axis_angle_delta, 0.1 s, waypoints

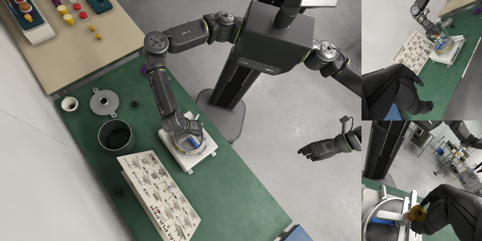R 478 -200 980, 0 -1 -100, -47 89 -1, 20, tips 12 16 105, 13 62 105, 6 36 62, -8 34 55, -18 33 50. L 463 239 1102, 0 0 -100, -50 87 0, 22, tips 12 -15 104, 12 -63 105, 5 -36 62, -8 -34 55, -18 -33 50. Base. Camera 789 -224 1844, -36 -4 -93, -29 95 7

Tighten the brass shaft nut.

right position: 0.0 0.0 0.1; rotation: 0.01 0.01 -1.00 15.7; gripper: 1.9; thumb: 0.0 -0.1 0.0; index: 0.0 -0.5 0.1; middle: 0.0 0.0 0.0; ring: 0.0 0.0 -0.1; little: 0.0 0.0 0.0
left position: 0.0 0.0 0.0; rotation: 0.34 -0.93 -0.15 0.9; gripper: 2.2; thumb: 0.0 0.0 0.0; index: 0.0 0.0 0.0; middle: 0.0 0.0 0.0; ring: 0.0 0.0 0.0; little: 0.0 0.0 0.0
base: 0.0 0.1 0.0
